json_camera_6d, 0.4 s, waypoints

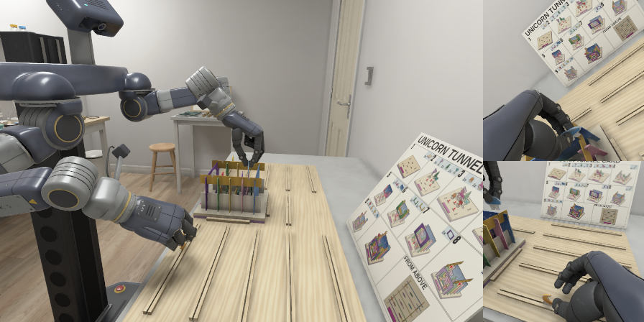R -136 155 615, 13 62 77, 98 2 -18, 13, tips 15 33 124, 24 61 125, 6 60 125, -10 40 66, -21 39 59. L 20 2 767, 5 96 29, -99 0 15, 0, tips 15 -40 123, 23 -53 125, 6 -52 125, -10 -43 55, -22 -42 51. Base. Camera 1197, 1 -96 -29
{"right": {"position": [-0.136, 0.155, 0.615], "rotation": [0.125, -0.783, 0.609, 0.983, 0.015, -0.182], "gripper": 0.013, "thumb": [0.015, 0.033, 0.124], "index": [0.024, 0.061, 0.125], "middle": [0.006, 0.060, 0.125], "ring": [-0.010, 0.040, 0.066], "little": [-0.021, 0.039, 0.059]}, "left": {"position": [0.020, 0.002, 0.767], "rotation": [-0.143, 0.291, -0.946, -0.989, 0.005, 0.151], "gripper": 0.000, "thumb": [0.015, -0.040, 0.123], "index": [0.023, -0.053, 0.125], "middle": [0.006, -0.052, 0.125], "ring": [-0.010, -0.043, 0.055], "little": [-0.022, -0.042, 0.051]}, "base": [0.000, 0.000, 0.000]}

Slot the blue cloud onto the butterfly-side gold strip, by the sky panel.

{"right": {"position": [-0.135, 0.161, 0.625], "rotation": [0.125, -0.783, 0.609, 0.983, 0.015, -0.182], "gripper": 0.012, "thumb": [0.015, 0.033, 0.124], "index": [0.024, 0.061, 0.125], "middle": [0.006, 0.060, 0.125], "ring": [-0.010, 0.040, 0.065], "little": [-0.022, 0.039, 0.059]}, "left": {"position": [0.020, 0.004, 0.769], "rotation": [-0.186, 0.303, -0.935, -0.981, 0.003, 0.196], "gripper": 0.000, "thumb": [0.015, -0.050, 0.120], "index": [0.023, -0.049, 0.123], "middle": [0.006, -0.046, 0.122], "ring": [-0.011, -0.042, 0.056], "little": [-0.022, -0.042, 0.051]}, "base": [0.000, 0.000, 0.000]}
